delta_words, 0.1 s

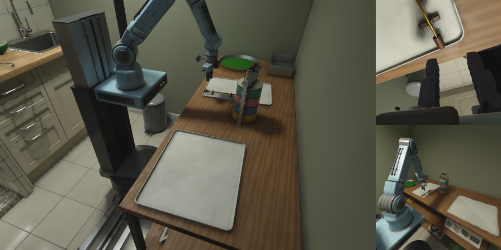R 128 543 1156, 1 100 -3, -49 -2 -87, 31. Camera 659, 0 61 79, 100 0 0

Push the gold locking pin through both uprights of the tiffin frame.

R left 13 down 31 away 17 tipaway 1 ccw 8 tipleft 1
